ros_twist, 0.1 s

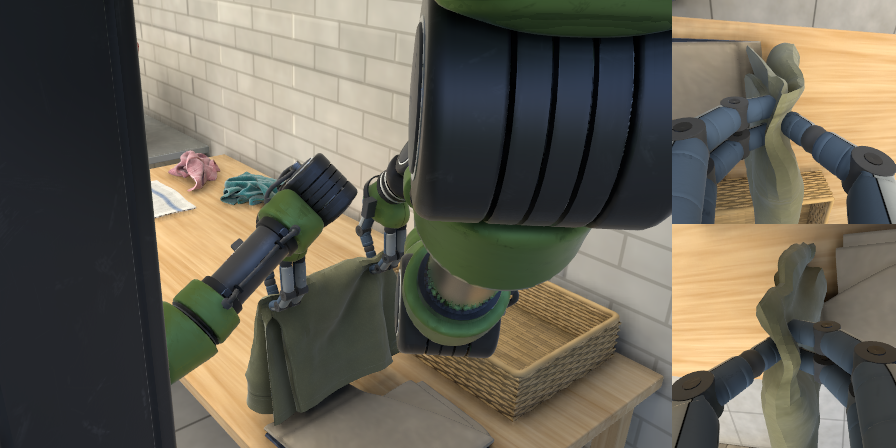R 710 82 262, 10 15 -98, -47 -86 -18, 0, tips 0 -7 142, 12 10 145, -12 10 146. L 531 177 262, 8 16 -98, 47 86 18, 2, tips 0 6 142, 12 -13 144, -12 -13 146. Base. Camera -245 -258 777, 84 37 -41, 41 -91 2

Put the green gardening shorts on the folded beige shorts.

right_twist: {linear: {x: -0.023, y: -0.053, z: -0.063}, angular: {x: 0.16, y: -0.08, z: 0.06}}
right_gripper: {position: 0.000}
right_thumb: {thumb_x: 0.000, thumb_y: 0.000, thumb_z: 0.000}
right_index: {index_x: 0.000, index_y: 0.000, index_z: 0.000}
right_middle: {middle_x: 0.000, middle_y: 0.000, middle_z: 0.000}
left_twist: {linear: {x: -0.030, y: -0.057, z: -0.064}, angular: {x: 0.17, y: -0.08, z: 0.06}}
left_gripper: {position: 0.000}
left_thumb: {thumb_x: 0.000, thumb_y: 0.000, thumb_z: 0.000}
left_index: {index_x: 0.000, index_y: 0.000, index_z: 0.000}
left_middle: {middle_x: 0.000, middle_y: 0.000, middle_z: 0.000}
cmd_vel: {linear: {x: 0.000, y: 0.000}, angular: {z: 0.00}}
